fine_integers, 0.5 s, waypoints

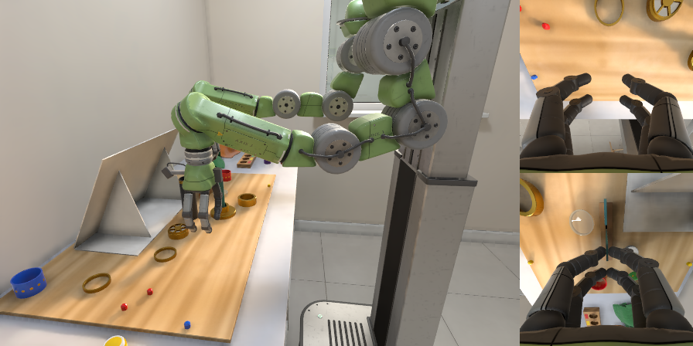R 610 -171 935, 0 0 -100, 100 0 0, 1, tips 18 -7 147, 18 10 147, -18 7 147, -18 -7 147. L 468 265 925, 0 0 -100, -2 -100 0, 43, tips 19 30 146, 18 -30 147, -18 -30 147, -18 30 146. Base. Camera 241 830 1260, 15 -93 -34, -99 -15 -2
61035,-17059,93532,-22172,-22240,-19,119,1842,-704,14715,1842,1016,14717,-1842,720,14666,-1842,-719,14665,46795,26479,92473,31404,-305,-59,4347,1874,2971,14645,1842,-2976,14655,-1842,-2967,14652,-1842,2979,14641,0,0,0

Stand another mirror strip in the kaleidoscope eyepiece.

61050,-17038,94900,-22171,-22237,-15,0,1842,451,14150,1842,-574,13948,-1842,-625,13914,-1842,626,13914,46794,26475,92471,31405,-305,-57,4353,1883,2950,14643,1842,-2981,14653,-1842,-2973,14649,-1842,3044,14632,-12,14,2
